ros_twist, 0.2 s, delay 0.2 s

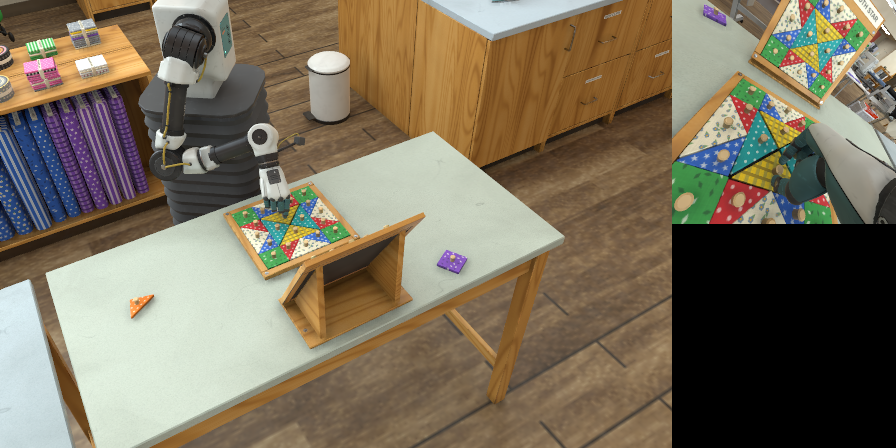R 293 -379 39, 0 0 -100, 44 -90 0, 8, tips 15 29 124, 15 61 125, 6 44 66, -10 41 59, -22 40 53. Base. Camera 648 -1643 1182, -12 73 -68, 99 14 -2

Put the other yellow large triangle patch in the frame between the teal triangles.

twist: {linear: {x: 0.057, y: 0.042, z: 0.137}, angular: {x: 0.00, y: -0.01, z: 0.44}}
gripper: {position: 0.023}
thumb: {thumb_x: 0.000, thumb_y: 0.000, thumb_z: 0.000}
index: {index_x: 0.000, index_y: 0.000, index_z: 0.000}
middle: {middle_x: 0.000, middle_y: 0.000, middle_z: 0.008}
ring: {ring_x: 0.000, ring_y: -0.001, ring_z: 0.005}
little: {little_x: 0.002, little_y: 0.000, little_z: 0.005}
cmd_vel: {linear: {x: 0.000, y: 0.000}, angular: {z: 0.00}}
